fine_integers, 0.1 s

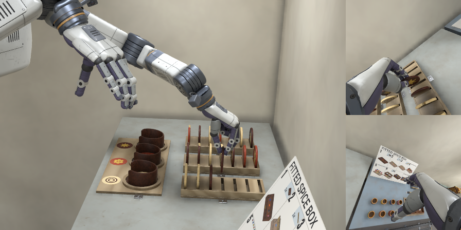R 587 -215 1217, 0 0 -100, 100 0 0, 96, tips 15 -12 123, 21 106 124, 4 106 125, -13 107 122, -28 104 102. L 664 270 936, 0 1 -100, -93 -37 0, 2, tips 15 -37 125, 24 -53 126, 6 -54 126, -10 -40 59, -21 -39 54. Base. Camera 1105 -1005 1511, -40 85 -33, 90 44 2
58680,-21537,121665,-22208,-22215,-1,9600,1496,-1203,12307,2111,10564,12424,396,10633,12533,-1254,10668,12163,-2814,10436,10223,66447,27000,93647,-25917,17676,91,212,1467,-3679,12457,2403,-5349,12604,577,-5434,12566,-963,-4009,5924,-2052,-3914,5387,0,0,0

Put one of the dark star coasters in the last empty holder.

58657,-21515,121655,-22213,-22216,1,9600,1492,-1200,12307,2112,10562,12425,393,10631,12533,-1256,10666,12164,-2815,10434,10224,63900,28270,97058,-23830,19507,1528,0,1679,-5154,11890,2190,-4487,12284,612,-4730,12255,-973,-4099,5742,-2043,-3911,5274,2,-3,0
